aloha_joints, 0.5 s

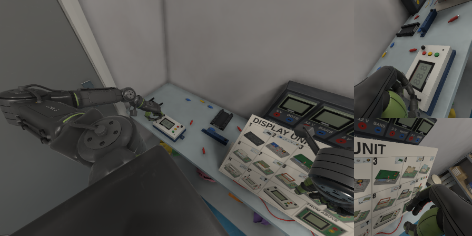R joints 109 24 -107 124 75 -100 138, 403 -101 202, 0 0 -100, 76 -65 0, 19, tips 15 30 124, 24 64 125, 6 64 125, -10 41 66, -22 39 59. L joints 93 122 -118 110 111 -37 -51, 242 507 56, 1 -2 -100, -93 36 -2, 2, tips 18 -34 106, 18 -57 108, 7 -45 63, -10 -42 56, -22 -42 51. Torso joints 430. Base. Head 53 49. Camera 67 65 597, 39 53 -75, 80 -60 0
[1.623, 2.134, -2.065, 1.923, 1.931, -0.644, -0.884, 0.02, 0.018, -0.034, 0.106, 0.018, -0.057, 0.108, 0.007, -0.045, 0.063, -0.010, -0.042, 0.056, -0.022, -0.042, 0.051, 1.908, 0.411, -1.873, 2.162, 1.311, -1.748, 2.417, 0.20, 0.015, 0.030, 0.124, 0.024, 0.064, 0.125, 0.006, 0.064, 0.125, -0.010, 0.041, 0.066, -0.022, 0.039, 0.059, 0.430, 0.000, 0.000, 0.000, 0.931, 0.849]

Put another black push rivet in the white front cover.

[1.647, 2.110, -2.139, 1.894, 1.943, -0.598, -0.920, 0.00, 0.018, -0.040, 0.103, 0.020, -0.051, 0.105, 0.007, -0.045, 0.063, -0.011, -0.042, 0.056, -0.021, -0.042, 0.051, 1.908, 0.411, -1.873, 2.162, 1.311, -1.747, 2.417, 0.19, 0.015, 0.030, 0.124, 0.024, 0.064, 0.126, 0.006, 0.064, 0.125, -0.010, 0.040, 0.066, -0.021, 0.039, 0.059, 0.430, 0.000, 0.000, 0.000, 0.929, 0.848]
